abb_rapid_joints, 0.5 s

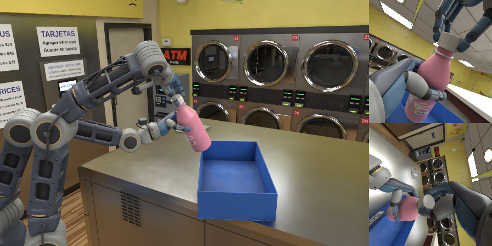R joints 36 7 -20 57 53 87 -85, 573 -380 308, 44 -22 -87, 78 57 26, 28, tips 13 19 104, 23 59 106, 4 60 105, -10 53 102. L joints -69 21 -21 89 15 -34 62, 614 -407 227, 22 -97 -1, -88 -20 -43, 62, tips 13 -2 104, 17 -76 105, 3 -77 105, -11 -77 102. Torso joints 749. Camera -195 -891 515, 81 51 -30, 53 -85 -2
T_ROB_R: MoveAbsJ [35.7,6.5,-20.4,57.0,53.1,86.6,-84.9], vmax, fine, tool0;
T_ROB_R: g_MoveTo 28.2;
T_ROB_R: Set_thumb [13.4,18.9,104.1];
T_ROB_R: Set_index [22.5,59.1,105.5];
T_ROB_R: Set_middle [3.7,60.3,105.3];
T_ROB_R: Set_ring [-10.4,52.7,102.0];
T_ROB_L: MoveAbsJ [-68.6,21.0,-20.6,89.4,14.5,-33.9,62.1], vmax, fine, tool0;
T_ROB_L: g_MoveTo 61.6;
T_ROB_L: Set_thumb [12.6,-2.5,104.5];
T_ROB_L: Set_index [17.3,-76.2,105.1];
T_ROB_L: Set_middle [3.3,-77.0,105.3];
T_ROB_L: Set_ring [-11.3,-77.4,102.0];
Set_torso [748.7];

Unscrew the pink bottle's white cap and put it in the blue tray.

T_ROB_R: MoveAbsJ [37.9,9.7,-20.5,50.6,55.5,93.3,-87.2], vmax, fine, tool0;
T_ROB_R: g_MoveTo 13.2;
T_ROB_R: Set_thumb [20.4,57.9,85.1];
T_ROB_R: Set_index [16.8,33.4,95.0];
T_ROB_R: Set_middle [3.9,45.3,100.0];
T_ROB_L: MoveAbsJ [-68.7,21.0,-20.5,89.4,14.5,-33.9,62.1], vmax, fine, tool0;
T_ROB_L: g_MoveTo 46.4;
T_ROB_L: Set_thumb [14.2,-45.0,95.7];
T_ROB_L: Set_index [16.6,-51.2,102.6];
T_ROB_L: Set_middle [3.8,-62.9,104.2];
T_ROB_L: Set_ring [-11.2,-70.5,102.1];
